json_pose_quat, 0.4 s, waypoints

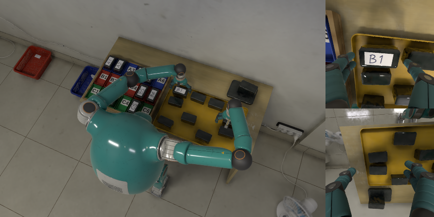R 348 -443 213, 1 -1 -100, 0 100 -1, 111, tips 0 -65 145, 12 64 146, -12 64 146. L 529 -77 71, -1 -1 -100, 5 -100 1, 111, tips 0 65 145, 12 -63 147, -12 -63 147. Base. Camera -327 -438 1753, 36 22 -90, 40 -91 -6
{"right": {"position": [0.348, -0.443, 0.213], "rotation": [0.003, -0.001, 1.000, -0.004], "gripper": 0.111, "thumb": [0.000, -0.065, 0.145], "index": [0.012, 0.064, 0.146], "middle": [-0.012, 0.064, 0.146]}, "left": {"position": [0.529, -0.077, 0.071], "rotation": [0.006, 1.000, 0.023, -0.003], "gripper": 0.111, "thumb": [0.000, 0.065, 0.145], "index": [0.012, -0.063, 0.147], "middle": [-0.012, -0.063, 0.147]}, "base": [0.000, 0.000, 0.000]}

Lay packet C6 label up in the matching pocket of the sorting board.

{"right": {"thumb": [0.000, -0.065, 0.146]}, "left": {"position": [0.529, -0.077, 0.047], "rotation": [0.007, 1.000, 0.028, -0.002], "thumb": [0.000, 0.064, 0.145], "index": [0.012, -0.064, 0.147], "middle": [-0.012, -0.064, 0.147]}}
